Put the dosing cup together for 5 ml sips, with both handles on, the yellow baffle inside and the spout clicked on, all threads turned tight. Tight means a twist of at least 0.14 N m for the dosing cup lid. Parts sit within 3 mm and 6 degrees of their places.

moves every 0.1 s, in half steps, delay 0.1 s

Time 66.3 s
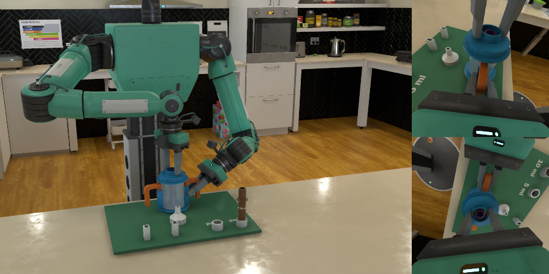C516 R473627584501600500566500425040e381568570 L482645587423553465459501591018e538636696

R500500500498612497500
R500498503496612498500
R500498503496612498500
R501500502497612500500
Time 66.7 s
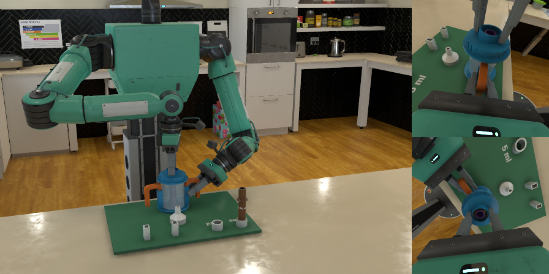C516 R473627584500600500489500401040e381573572 L482645587423553465459501591018e538636696

R500500500497614500500
R498500501497614500500
R498500501497612500500
R500500503497612500500
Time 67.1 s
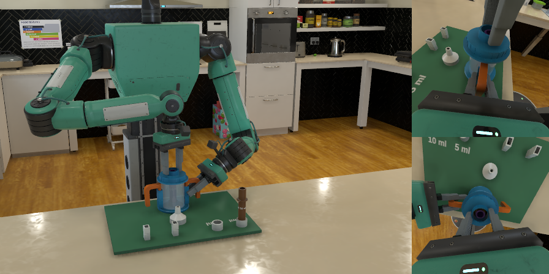C516 R473627584500600500418500442040e381579574 L482645587423553465459500591018e538637697

R500500503498612501500
R500500503498612501500e506518508
R500500503498610501500e504496499
R500500503498596501500
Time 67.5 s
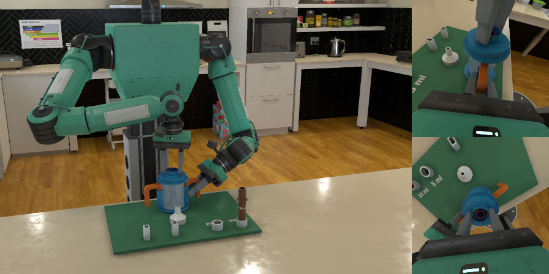C516 R474627584499600500402499522040e382585576 L482645587423553465459500591018e538636696

R498500501500578500500
R500500503500554500500
R500498503500534500500
R500498503500518500500
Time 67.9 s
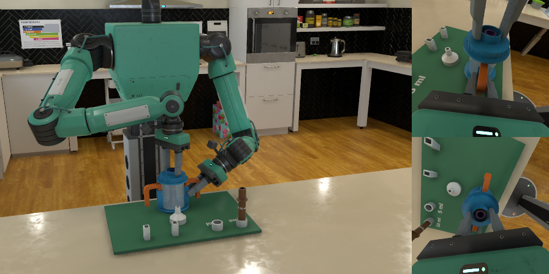C516 R473627584499600501429499571040e382587577 L482645587422553466460500592018e538636696

R500498503500508500500
hold
hold
R498498501500502500517
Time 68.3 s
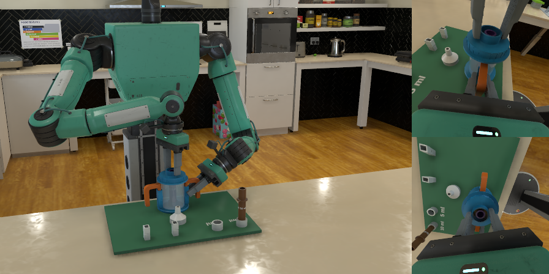C516 R474627584499600501435499576040e383587577 L482645587422553466460500592018e538636696

hold
hold
hold
R500490503
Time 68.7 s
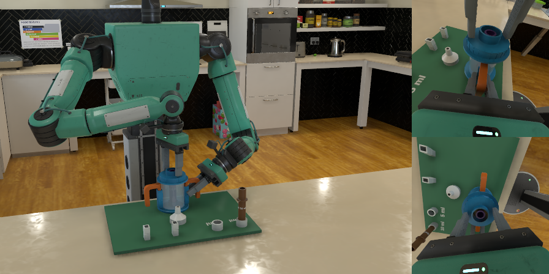C516 R473627584499600501435499576057e382587577 L482645587423553465459500591018e538636696

R500474503
R500464497497488502500e507458480
R498466487490466507500e509430468
R493474478486446511483e509422468
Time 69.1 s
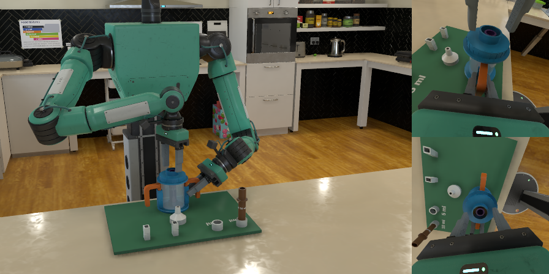C516 R473623584498600500433499574057e383583575 L482645587423553465459500591018e538636696

R491486472482432513500e506440478
R493494468477424512500
R495500466474422509500
R498504467475424506500
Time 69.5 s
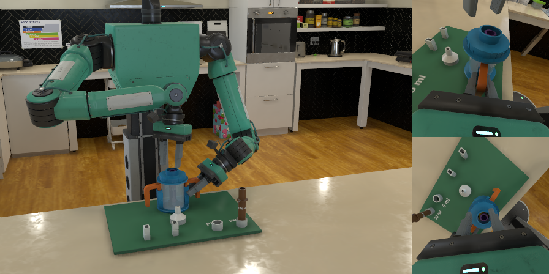C516 R472620577494598484406500535040e384570570 L482645587423553465459500591018e538636696

R498506467474424502500
R501508467474422499500
R503508470475422493500
R506510471477422489500e430486509
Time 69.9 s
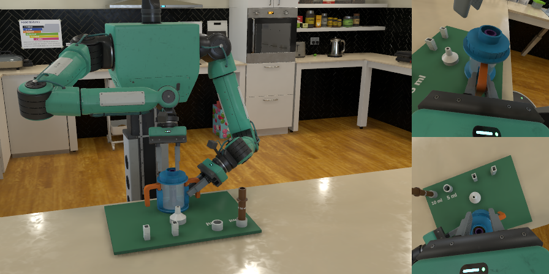C516 R472621570507593465402499478040e377565570 L482645587423553465460500591018e538636696

R505512474478422487500e426488515
R507514475481422484500e421488518
R507516480483422480500e422492523
R507518482486422478500e434488521
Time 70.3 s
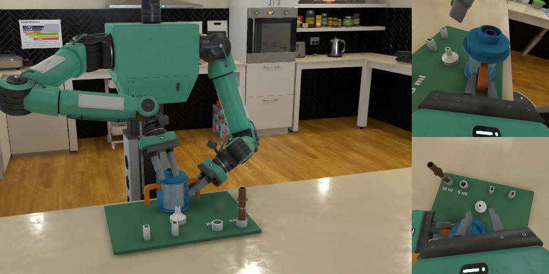C516 R474624564538585463430500428040e362562573 L482645587423553465460500591018e538636696

R508520487491422477500e452472513
R506516488493432478500e480450500
R506510491497452482500e500454493
R504508495498466487500e514460489
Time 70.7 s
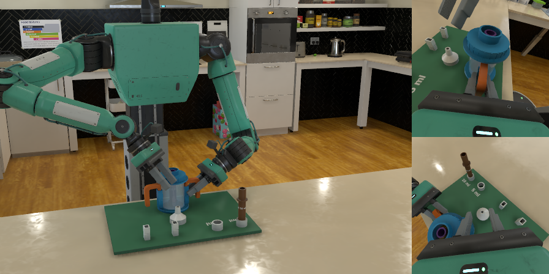C516 R475629560566574486479500402040e351556575 L482645587423553465459500591018e538636696

R503510498500470490500e512486493
R504510495498470491500e496532505
R504516499500466490500e490584517
R503524500502458486500e495606524
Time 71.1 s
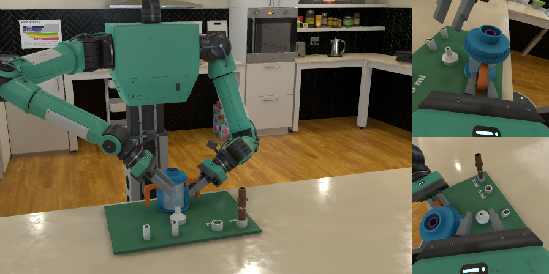C516 R476631558573568502502500400040e352554575 L482645587423553465460500591018e538636696

R506530501504456485500e513600520
R510530503502468489500
R512526506500486493500
R508516507499496498500
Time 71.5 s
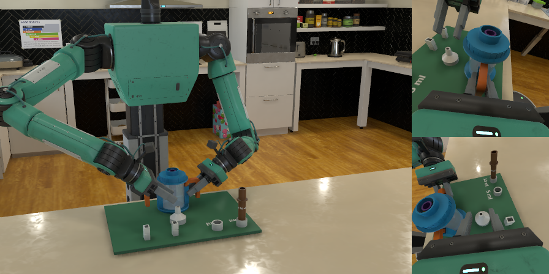C516 R477637558576561524529501404040e353573579 L482645587423553466460500591018e538636696

hold
R501498502
hold
hold
hold
